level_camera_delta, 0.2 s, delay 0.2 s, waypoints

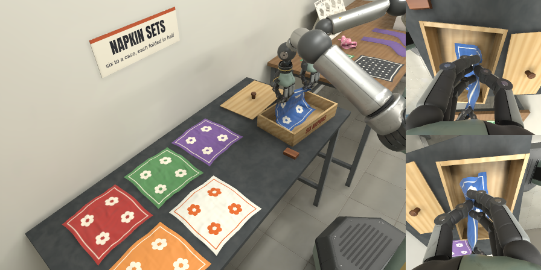R 454 774 1257, 0 100 0, 63 0 -78, 0, tips 0 -9 145, 23 -3 146, 0 8 148, -23 -4 145. L 303 766 1138, 1 100 0, -63 0 77, 0, tips 0 10 145, 23 3 144, 0 -8 148, -23 2 146. Base. Camera 934, -6 64 77, 100 9 0

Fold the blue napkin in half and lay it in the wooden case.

R483522522499501500500t500511495i500498499m500491497r500498499 L481522521500499500500t500489494i500500500m500510495r500504498 B500500500
